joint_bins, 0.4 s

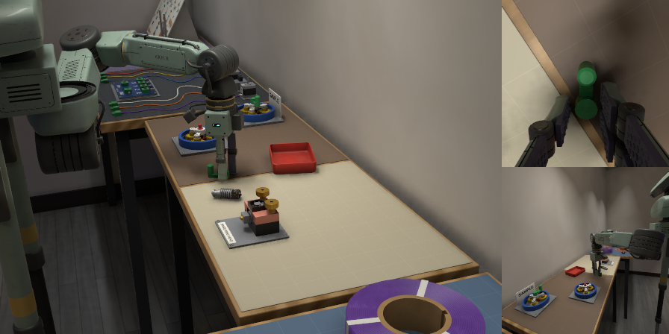R joints -85 106 78 133 -109 -88 -20, 552 90 21, 0 0 -100, 49 87 0, 27. Torso joints 607. Base. Camera 248 -1211 592, 25 89 -39, 96 -29 -4

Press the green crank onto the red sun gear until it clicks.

128 128 128 128 128 128 128 17 128 128 128 128
